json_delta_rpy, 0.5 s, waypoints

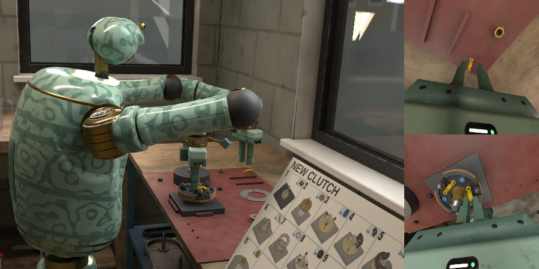R 357 -82 82, 0 0 -100, -17 -99 0, 9. L 643 215 55, 0 0 -100, -34 94 0, 26. Base. Camera -57 -1375 571, 31 92 -24, 95 -30 5

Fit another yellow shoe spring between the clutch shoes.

{"right": {"position": {"x": 0.2, "y": -0.1, "z": -7.3}, "rotation": {"roll": 0.0, "pitch": 0.0, "yaw": 1.0}, "grip": 0.00}, "left": {"position": {"x": -0.3, "y": -0.2, "z": -0.2}}, "base": {"forward": 0.2, "left": 0.2, "turn_left": 0.0}}
